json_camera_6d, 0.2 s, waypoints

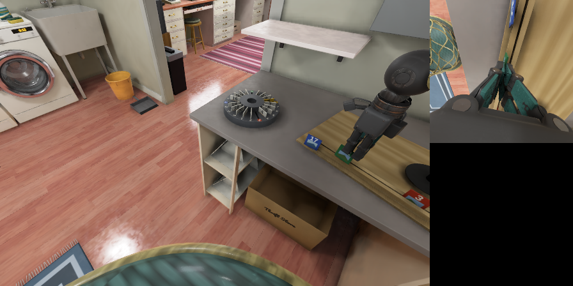R 403 23 538, 2 71 71, 86 -37 35, 2. Camera 1247, -1 -71 -71
{"arm": {"position": [0.403, 0.023, 0.538], "rotation": [-0.509, -0.603, 0.614, 0.861, -0.371, 0.349], "gripper": 0.002}}

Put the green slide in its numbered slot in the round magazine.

{"arm": {"position": [0.397, -0.005, 0.524], "rotation": [-0.561, -0.580, 0.591, 0.828, -0.407, 0.387], "gripper": 0.000}}
